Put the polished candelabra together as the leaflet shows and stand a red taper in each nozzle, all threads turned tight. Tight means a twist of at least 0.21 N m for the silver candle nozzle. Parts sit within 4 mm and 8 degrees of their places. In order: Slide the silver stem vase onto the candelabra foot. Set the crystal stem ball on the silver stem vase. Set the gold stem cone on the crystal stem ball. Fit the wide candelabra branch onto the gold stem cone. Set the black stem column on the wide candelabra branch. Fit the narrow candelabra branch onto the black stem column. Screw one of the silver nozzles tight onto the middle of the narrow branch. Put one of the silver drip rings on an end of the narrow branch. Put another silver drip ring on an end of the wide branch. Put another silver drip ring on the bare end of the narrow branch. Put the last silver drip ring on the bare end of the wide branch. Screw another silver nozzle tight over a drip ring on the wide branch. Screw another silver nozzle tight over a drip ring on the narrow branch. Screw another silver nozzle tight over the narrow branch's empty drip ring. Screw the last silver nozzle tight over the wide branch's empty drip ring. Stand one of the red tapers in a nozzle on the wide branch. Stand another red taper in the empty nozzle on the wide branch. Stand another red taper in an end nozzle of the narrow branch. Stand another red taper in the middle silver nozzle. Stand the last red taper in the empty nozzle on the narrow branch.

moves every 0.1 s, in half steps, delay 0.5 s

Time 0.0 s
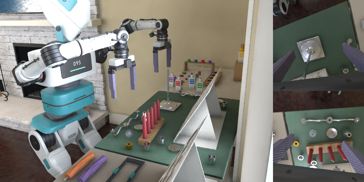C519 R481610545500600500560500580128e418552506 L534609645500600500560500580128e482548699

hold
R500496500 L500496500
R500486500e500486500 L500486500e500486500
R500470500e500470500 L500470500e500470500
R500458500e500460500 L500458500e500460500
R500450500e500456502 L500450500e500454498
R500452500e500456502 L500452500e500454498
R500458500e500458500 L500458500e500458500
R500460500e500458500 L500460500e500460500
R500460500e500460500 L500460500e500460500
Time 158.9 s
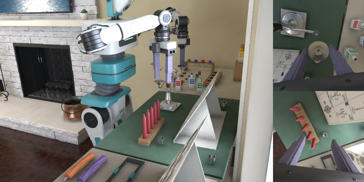C519 R526591532500600500557500418069e460538501 L564606650500600500518500598055e554534724

L489504501
L489504501
L490504502
L490504502
L490504502
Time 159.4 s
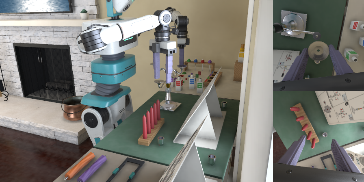C519 R526591532500600500557500418069e460538501 L563606650500600500518500598055e553534724

L491504500
L489504501
L490504502
L490504502
L490504502
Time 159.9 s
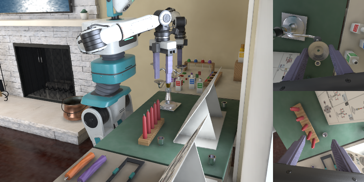C519 R526591532500600500557500418069e460538501 L560608650500600500518500598055e553535725

L489504501
L489504501
L490504502e497492499
L492504502e498494501
L496506500
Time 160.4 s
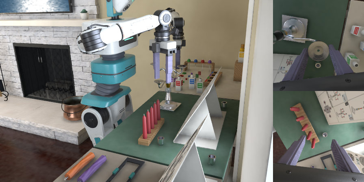C519 R526591532500600500557500418069e460538501 L557609651500600500518500598055e553535726

L498510501
L498510501
L500510500
L500512500
L500510500
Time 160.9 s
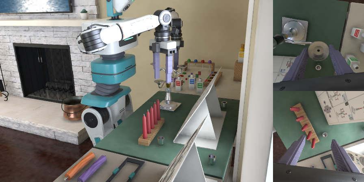C519 R526591532500600500557500418069e460538501 L555610651500600500518500598055e552535726

L500506500
hold
hold
L500500500500500500515
hold
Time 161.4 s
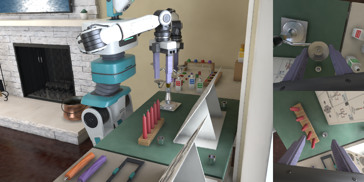C519 R526591532500600500557500418069e460538501 L555613651500600500518500598055e553536726

hold
hold
hold
hold
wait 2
R510514489503508496482 L503482501
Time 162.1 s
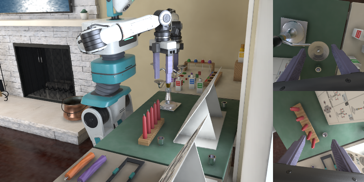C519 R526591532500600500557500418069e460538501 L555613651500600500518500598070e553536726

R520528473504516494500 L509466505
R530542455504522489500 L529462515500490500500
R536550445505526487500e476518491 L551464529500480500500
R535554439507530486500 L570462540500474500500
R536554436507530486500 L580458544502468499500
R537556434504530485500 L585456544502466499500e491492509
R537556434503530483500 L585456544500464500500e492488506
R539556437503530483500 L583456545500464500500
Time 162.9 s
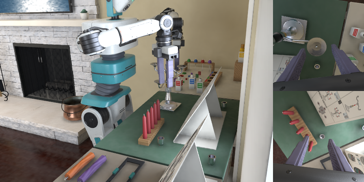C519 R530596527504600502548500412051e458542500 L558608653500600500515500599070e551535728

R542556438501532484500 L583454545502466499500
R545556441499532485500 L584452542504466498500
R548558442499530483500 L584452542501466497500
R549558444499530483500 L584452542501466497500
R550558447497530484500 L582450543502466499500
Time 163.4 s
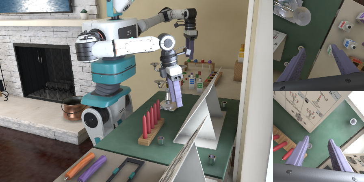C519 R540612509519598504521500402051e453548498 L580596664499600499485501599070e548535732

R554558450497530484500 L581450539502466499500e519470456
R557558451497530484500 L577454537501468497500e521470450
R556556454495530485500 L560462529501480497500
R554552459493528486500 L542474520502490499500
R544540471494522487500 L523488511
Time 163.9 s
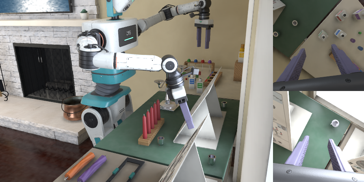C519 R552628492533594497491500400051e456556499 L603582677499600499453500588070e550531728

R531528481496516491500 L508498503
R515514491
R507502497499502498500 L500500500
R502500499
hold
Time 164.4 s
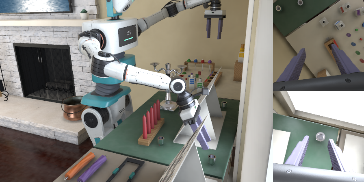C519 R567644479543589483464500407051e467564503 L621571685499600499434500575070e555525715

hold
hold
R498522501
R498544501
R498548501
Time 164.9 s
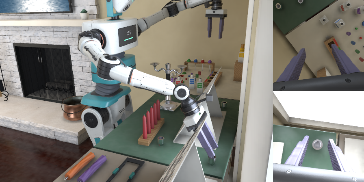C519 R571648476545587478457500410051e471567506 L622571686500600500434500575070e556525714

R500538500
R500522500
R500508500
hold
R500500500500500500466
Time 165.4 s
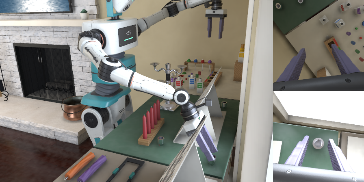C519 R571654476545587479457500410051e471570507 L622571686500600500434500575070e556525714

hold
hold
hold
hold
hold
hold
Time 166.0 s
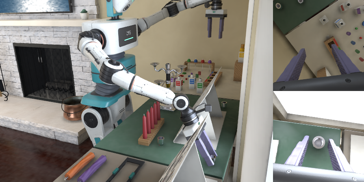C519 R571658476545587479457500410051e473572508 L622571686500600500434500575070e556525714

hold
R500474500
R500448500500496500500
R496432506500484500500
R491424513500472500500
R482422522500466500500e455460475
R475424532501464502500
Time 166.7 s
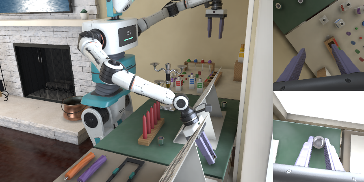C519 R571658476545587479457500410028e473572508 L622571686500600500434500575070e556525714

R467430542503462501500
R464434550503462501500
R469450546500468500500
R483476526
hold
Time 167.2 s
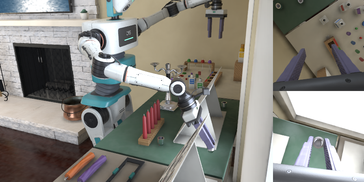C519 R569640479549586486474499403029e464564502 L622571686500600500434500575070e556525714

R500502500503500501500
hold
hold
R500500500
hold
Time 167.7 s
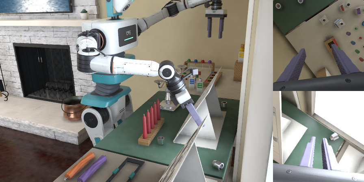C519 R561625489551586500502499400017e453558498 L622571686500600500434500575070e556525714

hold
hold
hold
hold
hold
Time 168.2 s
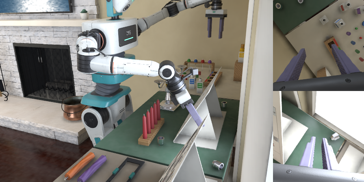C519 R561625489550586501502500400017e453558498 L622571686500600500434500575070e556525714

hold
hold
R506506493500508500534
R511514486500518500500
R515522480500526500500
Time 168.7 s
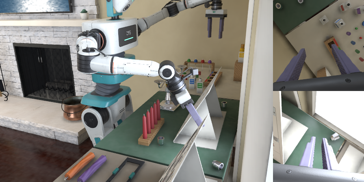C519 R561625489550587501502500400017e453558498 L622571686500600500434500575070e556525714

R519526474500530500500
R521528470500534500500
R522528472499536498500
R520528473497536499500
R518530472498534501500
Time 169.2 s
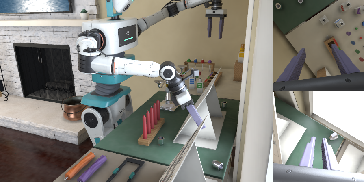C519 R562626488550587498496500400017e454558499 L622571686500600500434500575070e556525714

R518530472500534500500
R518532472500536500500
R519532474498536501500
R517532474498536501500
R515530475500534500500
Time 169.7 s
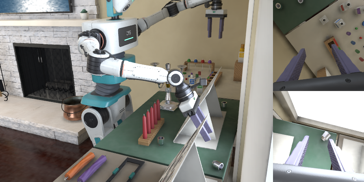C519 R568634480547586482464500407051e463561501 L622571686500600500434500575070e556525714

R513528476500532500500
R511524481500526500500
R508518489497518499500
R504508494497508499500
R501502497500502500500
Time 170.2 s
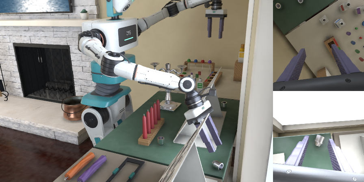C519 R573643472538587467435500424051e476565508 L622571686500600500434500575070e556525714

hold
hold
R498524501500504500500
R498548501500506500500
R499554503
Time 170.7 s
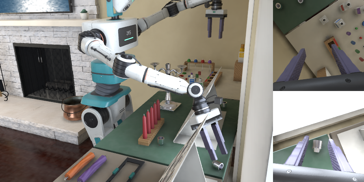C519 R575649468530587460421500439051e485569515 L622571686500600500434500575070e556525714

R501544502
R500526500
hold
hold
R500498500500500500466
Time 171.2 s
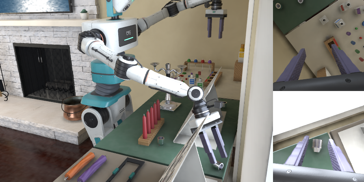C519 R575654468529587460419500441051e488572518 L622571686500600500434500575070e556525714

hold
hold
hold
hold
hold
hold
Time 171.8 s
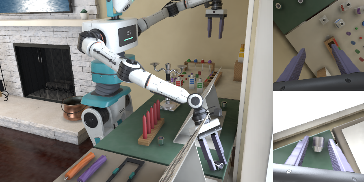C519 R575660468529587460419500441051e490576522 L622571686500600500434500575070e556525714

hold
R502480499
R500458500500498500500
R489446501500486500500
R477444502500474500500
R459450506500468500500
R444460513500464500500
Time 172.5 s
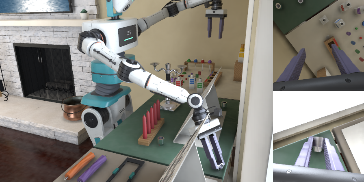C519 R575660468529587460419500441028e490576522 L622571686500600500434500575070e556525714

R433470516503464501500e403468449
R430476520503464501500
R428484525503464501500
R430490529503462501500
R429496531500462500500
